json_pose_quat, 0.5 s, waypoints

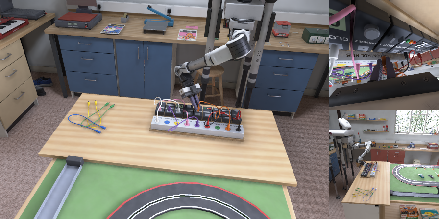R 580 -190 82, 56 49 -67, -65 76 1, 12. Base. Camera 1749 -200 890, -80 -12 -58, -16 99 2
{"arm": {"position": [0.580, -0.190, 0.082], "rotation": [0.382, -0.315, 0.857, 0.145], "gripper": 0.012}, "base": [0.000, 0.000, 0.000]}

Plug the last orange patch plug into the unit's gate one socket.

{"arm": {"position": [0.581, -0.191, 0.069], "rotation": [0.385, -0.315, 0.855, 0.146], "gripper": 0.000}}
